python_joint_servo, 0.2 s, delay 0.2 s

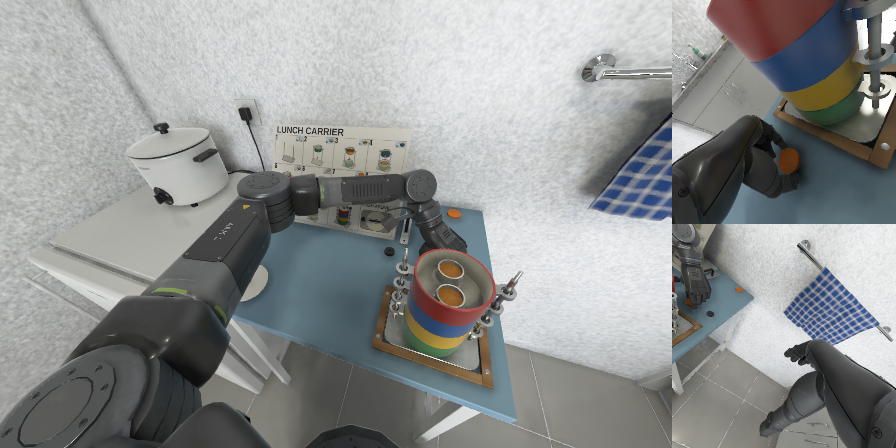R joints 123 79 -68 115 -80 95 -155, 394 -341 1101, 0 0 -100, 97 26 0, 96, tips 15 -12 123, 21 106 124, 4 106 125, -13 107 122, -28 104 102. L joints 94 30 -92 78 121 -67 -67, 518 59 816, 0 0 -100, 28 96 0, 25, tips 15 -18 124, 15 -73 125, 6 -44 74, -10 -40 66, -22 -39 60. Torso joints 192. Base. Head 34 35. Camera 141 48 1283, 59 46 -66, 55 -83 -9
right.servo_j([2.147, 1.380, -1.192, 2.015, -1.405, 1.652, -2.703])
right.gripper.move(0.096)
right.move_thumb(0.015, -0.012, 0.123)
right.move_index(0.021, 0.106, 0.124)
right.move_middle(0.004, 0.106, 0.125)
right.move_ring(-0.013, 0.107, 0.122)
right.move_little(-0.028, 0.104, 0.102)
left.servo_j([1.641, 0.523, -1.612, 1.366, 2.110, -1.163, -1.162])
left.gripper.move(0.025)
left.move_thumb(0.015, -0.018, 0.124)
left.move_index(0.015, -0.073, 0.125)
left.move_middle(0.006, -0.044, 0.074)
left.move_ring(-0.010, -0.040, 0.066)
left.move_little(-0.022, -0.039, 0.060)
torso.move(0.192)
base.move(0.000, 0.000, 0.000)
head.move(0.595, 0.604)

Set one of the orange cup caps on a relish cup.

left.gripper.move(0.006)
left.move_thumb(0.016, -0.036, 0.121)
left.move_index(0.017, -0.054, 0.121)
left.move_middle(0.006, -0.044, 0.071)
left.move_ring(-0.010, -0.040, 0.063)
left.move_little(-0.020, -0.039, 0.056)
